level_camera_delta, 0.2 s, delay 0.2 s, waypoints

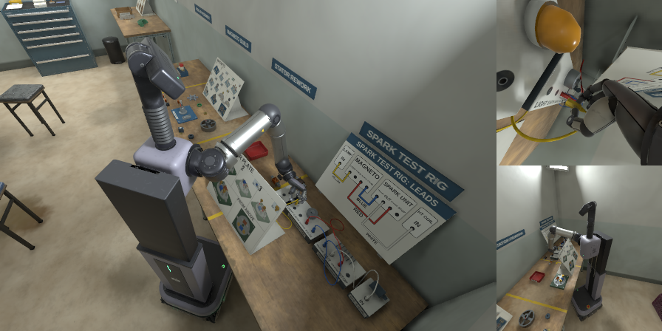R 248 888 600, -18 49 -85, 98 0 -20, 3, tips 15 27 90, 16 47 92, 6 38 52, -9 37 46. Base. Camera 986, 2 73 68, 100 -3 0

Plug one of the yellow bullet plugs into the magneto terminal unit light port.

R500513501495500498497t501507498i501493497m500500501r500499501 B500500500
